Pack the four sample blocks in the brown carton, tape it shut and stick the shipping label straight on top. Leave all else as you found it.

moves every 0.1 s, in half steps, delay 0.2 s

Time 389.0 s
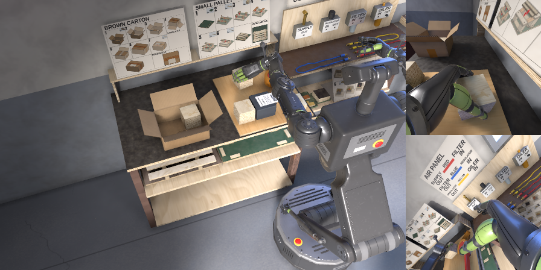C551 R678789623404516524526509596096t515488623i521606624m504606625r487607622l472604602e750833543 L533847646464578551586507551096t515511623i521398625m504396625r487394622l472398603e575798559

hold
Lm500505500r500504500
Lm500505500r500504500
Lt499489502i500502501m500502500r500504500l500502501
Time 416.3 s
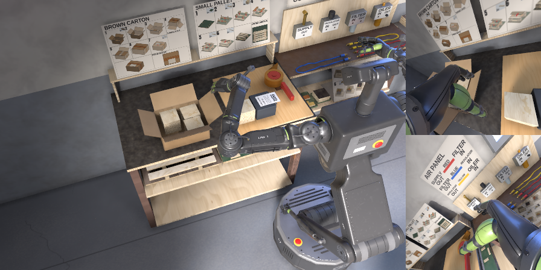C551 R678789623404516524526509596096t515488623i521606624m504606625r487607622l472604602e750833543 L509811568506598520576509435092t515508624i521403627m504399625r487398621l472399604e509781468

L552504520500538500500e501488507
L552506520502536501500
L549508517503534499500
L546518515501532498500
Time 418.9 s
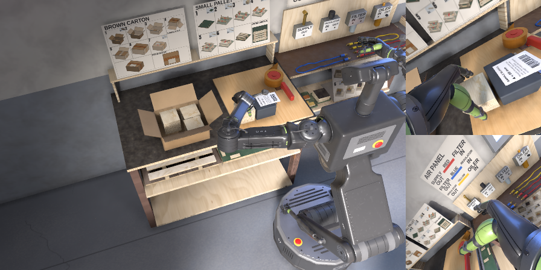C551 R678789623404516524526509596096t515488623i521606624m504606625r487607622l472604602e750833543 L533845576516598515534508406096t515512623i521396625m504394625r487394621l472396602e508783476

Li500499500
hold
hold
L501500498
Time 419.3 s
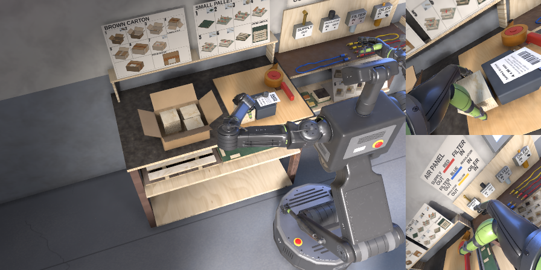C551 R678789623404516524526509596096t515488623i521606624m504606625r487607622l472604602e750833543 L534848577516598515534509406096t515512623i521393624m504394625r487393621l472396602e508783478

hold
Li500502501
hold
Lt500491502m500505500r500505500l500504502
hold
Lt500492501m500505500r500505500l499500500
Lt500495500m500505500r500505500l499498499
Lm499500500r500506500
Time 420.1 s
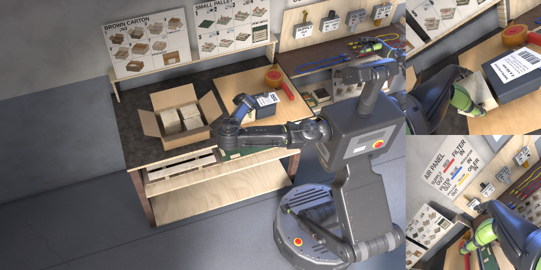C551 R678789623404516524526509596096t515488623i521606624m504606625r487607622l472604602e750833543 L534848577516598515534509406094t515505625i521394624m504398625r487398621l473399604e508783478

Lt500496500m500499500r500500501
Lt500495501i500503501m500502500r500502501l500501501
Lt501477500i500513503m500508500r500504501
Lt502459496i499522504m500513500l500502501
Lt503451492i499525504m500514500r500506501
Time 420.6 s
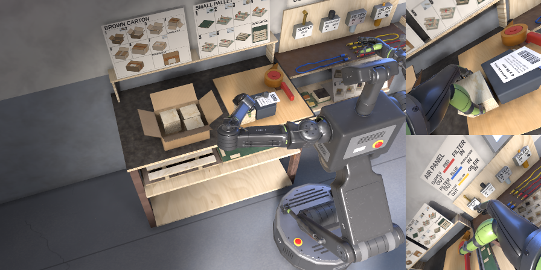C551 R678789623404516524526509596096t515488623i521606624m504606625r487607622l472604602e750833543 L534848577516598515534509406089t515501625i521395624m504399625r487400622l472398604e508783478

hold
Lt503450491i499526504m501514500
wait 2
L501472498
L501442498
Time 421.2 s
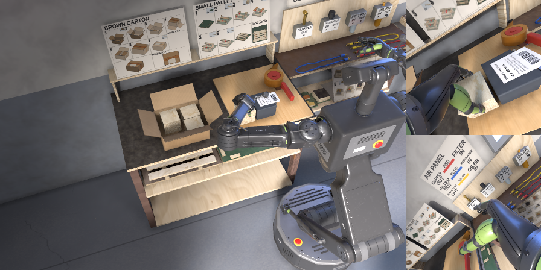C551 R678789623404516524526509596096t515488623i521606624m504606625r487607622l472604602e750833543 L534848577516597515534509406085t515499625i521398625m504402626r487402622l472400605e508783477

L499412502
L501400498
L501390498i499524503m500512499r501504500
L501390498
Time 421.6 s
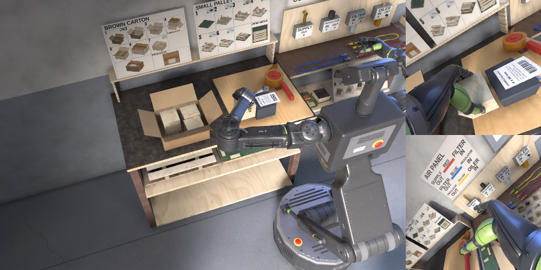C551 R677789623404516524525509596096t515488623i521606624m504606625r487607622l472604602e750833543 L533836577517597515534508406084t515500625i521399625m504403626r487402622l472400605e508782475

L493400497500496500500
L483416495500490500500
L465442490500480500500
L452466486500472500500
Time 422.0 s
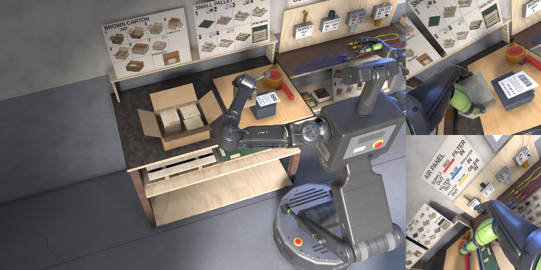C551 R678789623404516524526509596096t515488623i521606624m504606625r487607622l472604602e750833543 L532814576517597515536508407084t515500625i521399625m503403626r487402622l472400605e508779474

L442482484500466500500
L437488484500462500500
L435490483500462500500
L438490482502464501500
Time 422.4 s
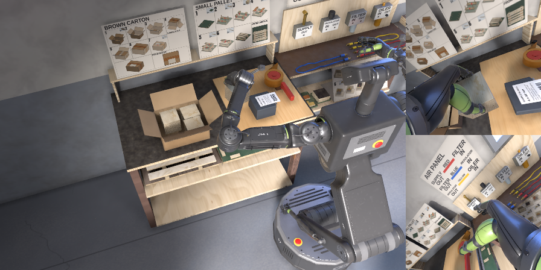C551 R677789623404516524525509596096t515488623i521606624m504606625r487607622l472604602e750833543 L523808574514597518552508415084t515500625i521399625m503403626r488402622l472400605e509778472

L438490482501464503500e502496490
L438490482499462502500
L438488482500462500500
L438490482500464500500
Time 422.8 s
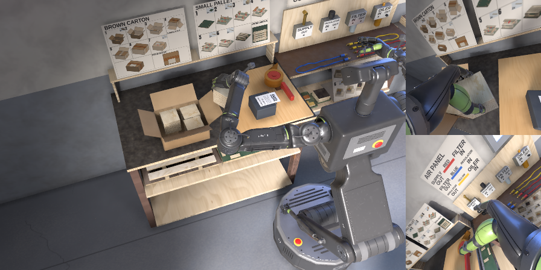C551 R677789623404516524526509596096t515488623i521606624m504606625r487607622l472604602e750833543 L507807570507597522576509436084t515500625i521399625m503403626r487402622l472400605e509779470

L438492482500464500500
L441494481498462499500
L443496480499462502500t502449491i500523503m501513499r500505500
L448496480499464502500
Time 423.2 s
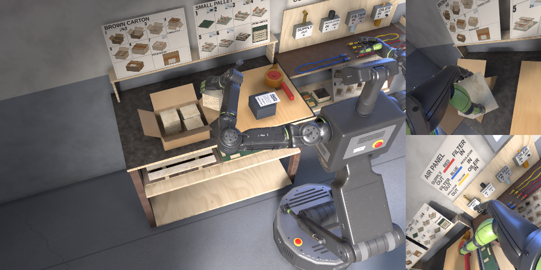C551 R677789623404516524526509596096t515488623i521606624m504606625r487607622l472604602e750833543 L493806566501597523591508459084t515500625i521399626m503403626r488402622l472400605e509779470

L450500479500464500500
L455502479500462500500
L456506475500462500500
L459508474500464500500
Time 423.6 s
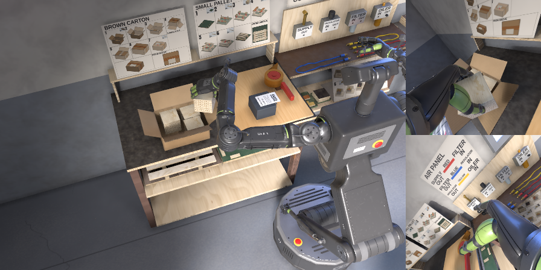C551 R677789623404516524526509596096t515488623i521606624m504606625r487607622l472604602e750833543 L481806562495597522599508486084t514500625i521399626m504403626r487402622l472400605e509778472

L459508474500464500500
L458508476498462499500e500486520
L458508476497462501500e500486520
L462506477499466502500t504449491i499522503r500506501e500492515
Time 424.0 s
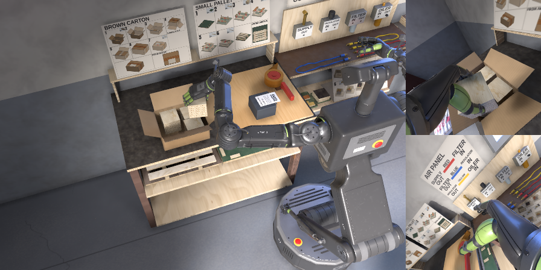C551 R677789623404516524526509596096t515488623i521606624m504606625r487607622l472604602e750833543 L471809557489597520599508514084t514500625i521399626m504403626r487402622l472400605e509777474

L478504486500478500500e500496511
L493498495e500496504
hold
hold
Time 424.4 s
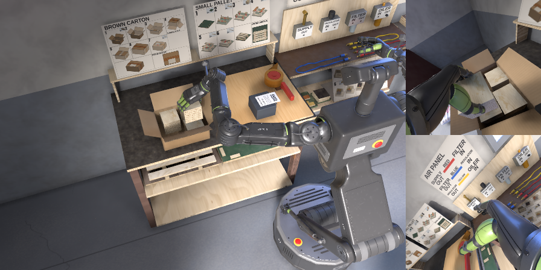C551 R677789623404516524526509596096t515488623i521606624m504606625r487607622l472604602e750833543 L464811553485598517594508534084t515500625i521399626m504403626r487403622l472400605e509775478

hold
hold
L505494498
hold
hold
